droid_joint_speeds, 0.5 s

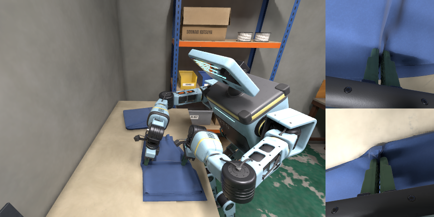R joints 119 9 -96 76 73 -82 -93, 607 -25 24, 25 -9 -96, -30 -95 1, 4. L joints 117 24 -96 124 -114 84 85, 413 36 24, 25 -8 -97, -30 -95 0, 6. Torso joints 333. Base. Camera 728 608 676, -28 -85 -45, -95 31 1

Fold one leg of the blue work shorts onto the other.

[0.06, 0.01, 0.05, 0.02, 0.05, -0.07, -0.02, 1.00, 0.06, 0.01, 0.08, 0.02, 0.11, 0.06, -0.01, 0.99, 0.000, 0.000, 0.000, 0.000]
